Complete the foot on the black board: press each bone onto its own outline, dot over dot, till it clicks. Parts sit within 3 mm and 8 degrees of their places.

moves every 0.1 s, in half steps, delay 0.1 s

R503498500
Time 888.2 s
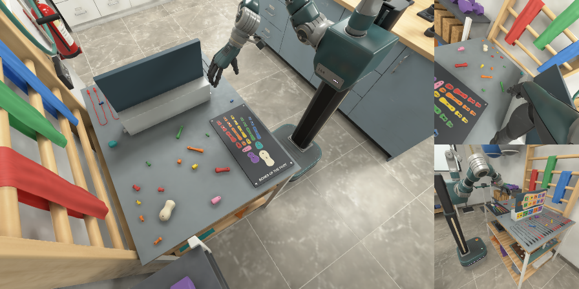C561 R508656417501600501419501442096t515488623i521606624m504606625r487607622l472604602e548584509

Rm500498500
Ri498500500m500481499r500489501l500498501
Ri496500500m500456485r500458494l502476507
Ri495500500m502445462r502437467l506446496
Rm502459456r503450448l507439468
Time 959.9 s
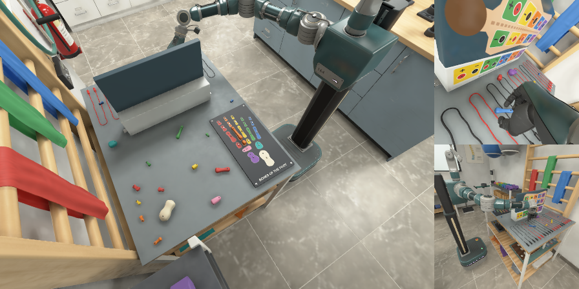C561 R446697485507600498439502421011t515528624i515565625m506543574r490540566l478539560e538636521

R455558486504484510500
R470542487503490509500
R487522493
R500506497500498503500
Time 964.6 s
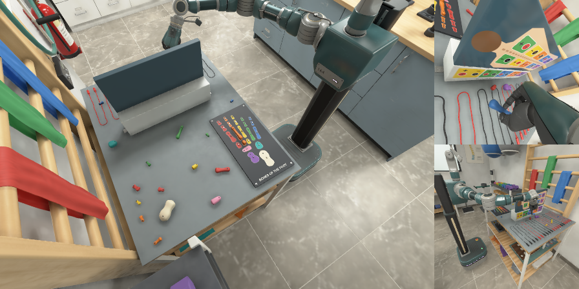C561 R444675480482598507467501405001t515536624i516559626m507544568r490541560l479540555e537633520

R544380476499516496500
R547382473499516496500e503478500
R551386466499518496500t501506498i501494498r500501499e499476496
R555392459501524496500t501507498i501493498m500500499l500500499e496478493
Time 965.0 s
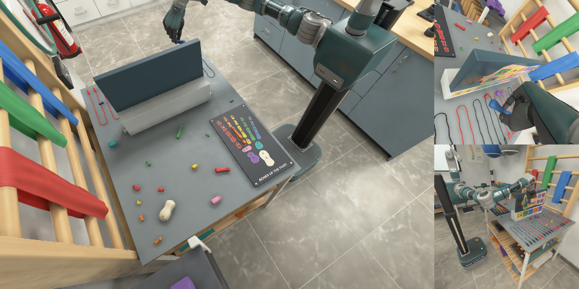C561 R453649475485599508457501410001t515536624i516559626m507544568r490541560l479540554e539629522

R564404448501530496500t500508498i501492498m500501498r500501498l500501498
R573418434500534494500t500509497i501492497m500500497r500501498
R580446421501538493500t501509497m500500497r500501498l500501498
R583474410504542493500m500500497r500501498
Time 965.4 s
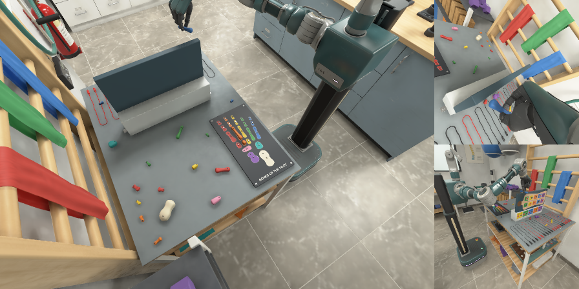C561 R466628465490599512439503421000t515536624i516558626m507544566r490542558l478541553e538625520

R583506404504540493500m500501498
R580528404506536494500e480484472
R578546409506528497500
R578554411503524500500
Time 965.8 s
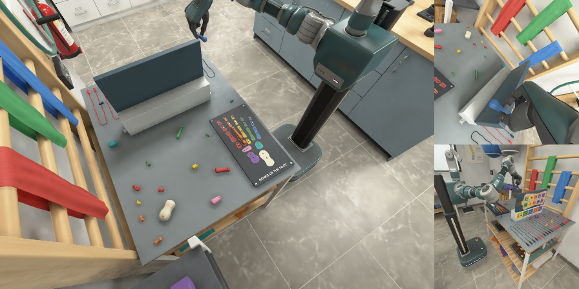C561 R486629443498598518417509444000t515537624i516559625m507545563r490543556l478542552e532621513

R577564416501520501500
R575568420500516503500
R575574426500514503500
R574578430499512501500e473500453
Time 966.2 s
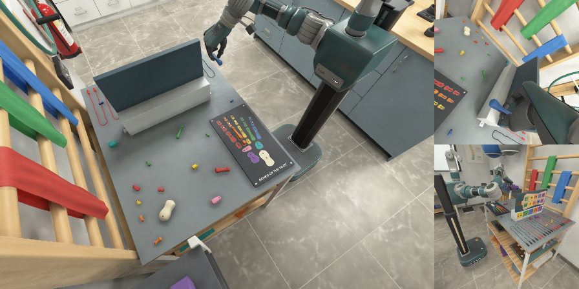C561 R500641427498598520411508455000t515537624i516559625m507545563r490543556l478542552e528621507

R571582433499512501500e471504445
R571586435499512501500e468512436
R571590438500510503500e468516425
R570590440499508504500e469524418
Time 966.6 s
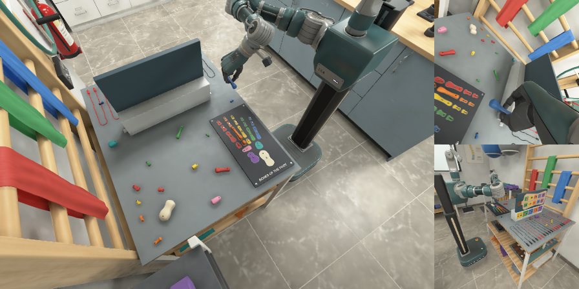C561 R517662411498598519407505464000t515537624i516559625m507545563r490543556l478542552e520622489

R568592441497508503500e475528407
R567594442497508503500e481516401
R565594444497508503500e488502394
R565594447497508503500e495508390
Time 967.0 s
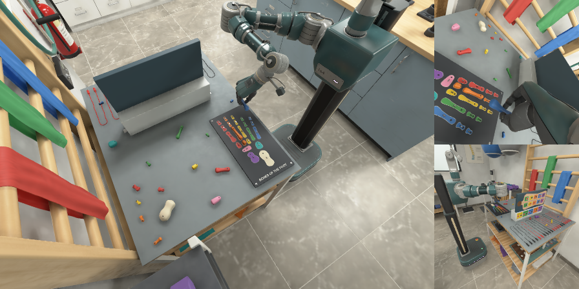C561 R530680400497598518405503469000t515537624i516559625m507545563r490543556l478542552e516626472

R560586452500506503500e504510390
R553576459500506503500e506522407
R543562466e509532429
R534548475499504501500t500506498i501493498e509524446
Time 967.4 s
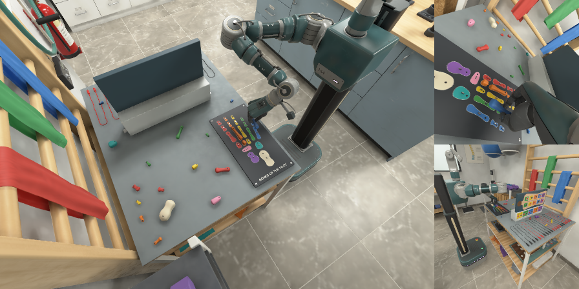C561 R542699390495598518404500473000t515537624i516559625m507545563r490543556l478542552e517628448

R520526486t501504499i501495499m500499501r500500501e506506469
Ri501496499m500499503r500499502l501499501e501496490
Rm500499504r500499503l501499502
Rt500504499l501499502
